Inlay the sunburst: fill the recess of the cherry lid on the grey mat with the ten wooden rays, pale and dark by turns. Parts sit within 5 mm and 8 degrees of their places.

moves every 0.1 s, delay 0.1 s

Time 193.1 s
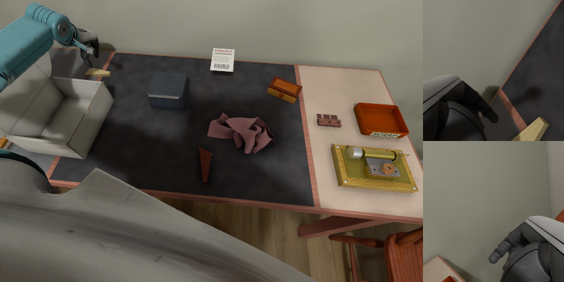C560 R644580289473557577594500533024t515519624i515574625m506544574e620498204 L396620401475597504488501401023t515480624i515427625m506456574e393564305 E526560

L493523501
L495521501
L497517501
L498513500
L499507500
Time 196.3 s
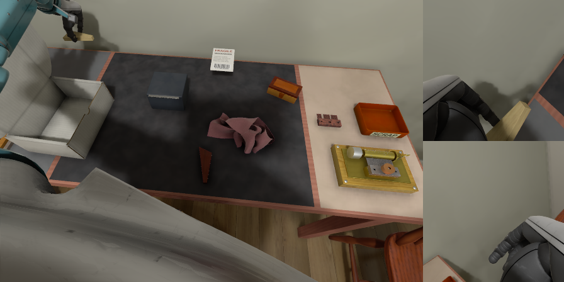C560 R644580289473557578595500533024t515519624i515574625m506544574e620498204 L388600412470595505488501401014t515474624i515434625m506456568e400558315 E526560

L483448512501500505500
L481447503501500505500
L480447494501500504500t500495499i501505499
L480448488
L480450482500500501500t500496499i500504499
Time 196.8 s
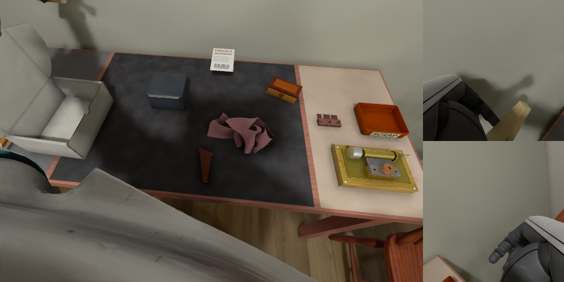C560 R644580289473557577595500533024t515519624i515574625m506544574e620498204 L379573417462592506488501401014t515474624i515434625m506456568e405544323 E526560

L479452477
L478455472500500499500
L477459468500500498500
L475468462499500497500
L474477457499500496500
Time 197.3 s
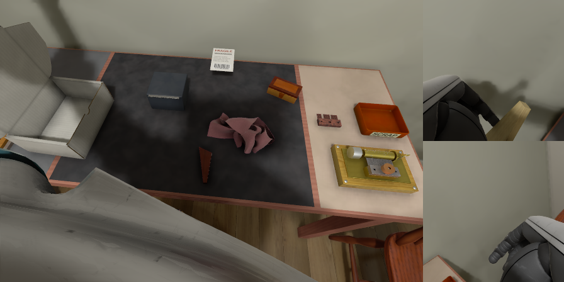C560 R644580289473557577594500533024t515519624i515574625m506544574e620498204 L368548404463593506488501401014t515474624i515434625m506456568e397536317 E526560

L472490454499500495500e462494458
L473499453500500496500
L477508455499500496500t500495499i501505499e460464429
L482512458499500496500t500494499i501506499m500500499e473460435
L481520458499500495500
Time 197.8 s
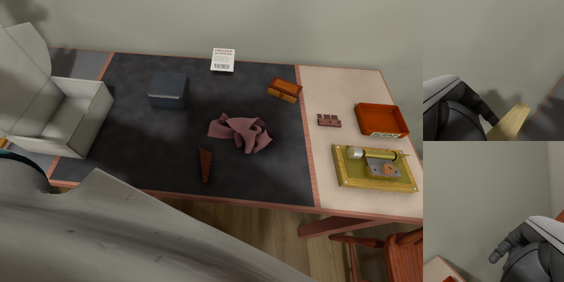C560 R644580289473557578594500533024t515519624i515574625m506544574e620498204 L354544379469595505487501401014t515474624i515434625m506456568e376523286 E526560

L479526457500500495500
L480528460500499496500m500500499
L485524468
L491516480
L496508491t500496499i500504499
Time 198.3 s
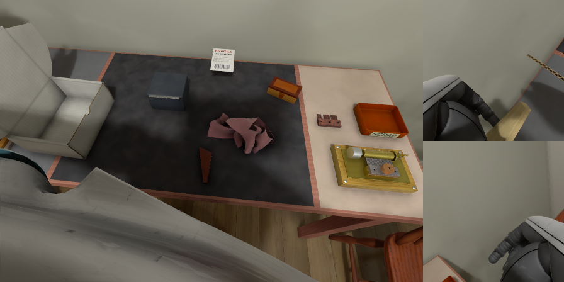C560 R644581289473557578594500533024t515519624i515574625m506544574e621498204 L346556361474596505488502401014t515474624i515434625m506456566e372520267 E526560

Lm500500501
hold
Li501504499
B500501500
B499503500
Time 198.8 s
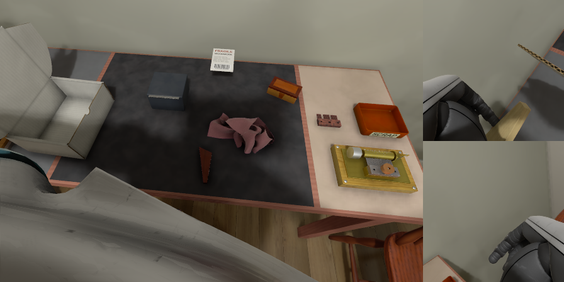C560 R644581289473557577594500533024t515519624i515574625m506544574e620498204 L345558359474596504488501401014t515474624i515434625m506456567e372520265 E526560

B497508499
B496515499
B494521499
B492527498
B491532497
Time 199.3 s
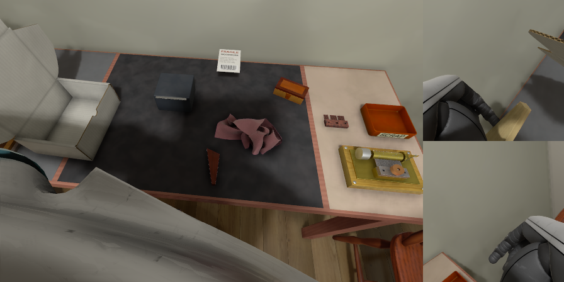C560 R644581289473557577594500533024t515519624i515574625m506544574e620498204 L345558359474596504488501401014t514474624i515434625m506456567e372520265 E526560

B490537497
B488542497
B486547497
B485552496
B484556496
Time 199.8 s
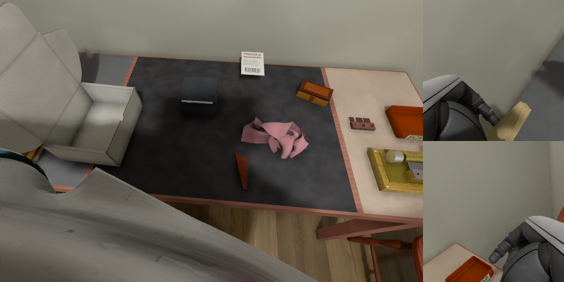C560 R644581290473557578594500533024t515519624i515574625m506544574e620498204 L345558359474596504488501401014t514474624i515434625m506456567e372520265 E526560

B483559496
B483562496
B482564495
B481566495
B481568495
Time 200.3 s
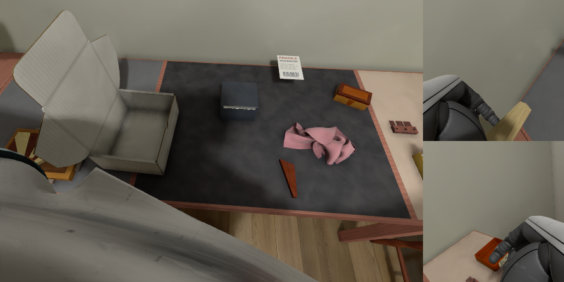C560 R644581289473557578594500533024t515519624i515574625m506544574e624498204 L345558359474596504488501401014t514474624i515434625m506456567e375520264 E526560

B480570495
B480571495
B480570495
B481569495
B481568495
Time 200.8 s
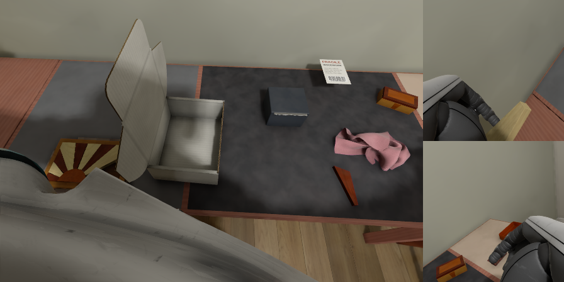C560 R645581289473557578595500533024t515519624i515574625m506544574e625498203 L345558359474597504488501401014t514474624i515434625m506456567e376520264 E526560

B481567495
B481565495
B482563495
B483560495
B484556496
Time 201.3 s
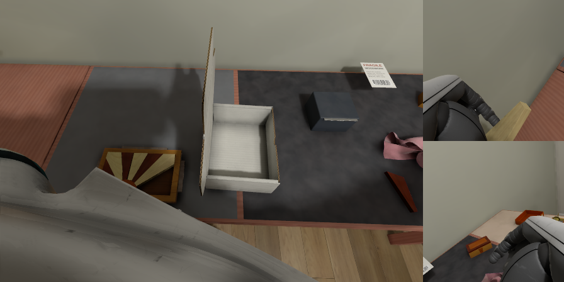C560 R644581289473557578595500533024t515519624i515574625m506544574e624498204 L345558359474597504488501401014t514474624i515434625m506456567e375520264 E526560

B485552496
B487547497
B488543497
B489538497
B491533497
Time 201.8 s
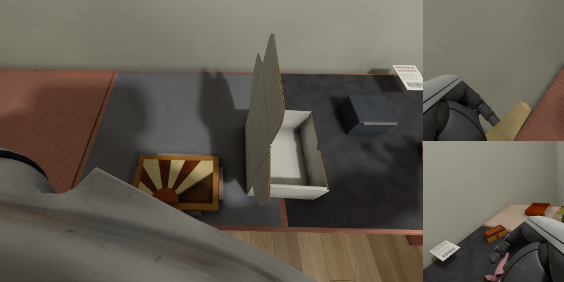C560 R644581289473557577595500533024t515519624i515574625m506544574e623498204 L345558359474597504488501401014t514474624i515434625m506456567e374520265 E526560

B492527498
B494521499
B496516499
B497510499
hold
